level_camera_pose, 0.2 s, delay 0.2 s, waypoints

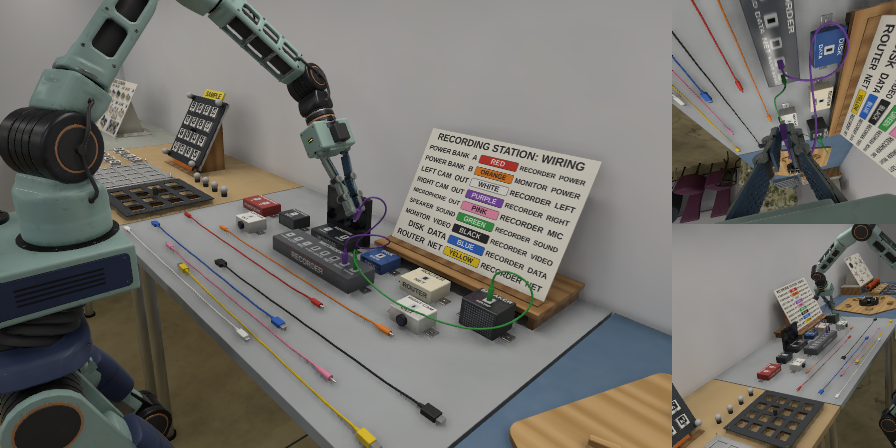R 46 331 943, 37 83 -42, 73 1 68, 12. Base. Camera 533, 1 37 93, 100 -3 0
R511583486537583458573501568012 B500500500

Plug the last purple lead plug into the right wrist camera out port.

R532583465549566443575501566000
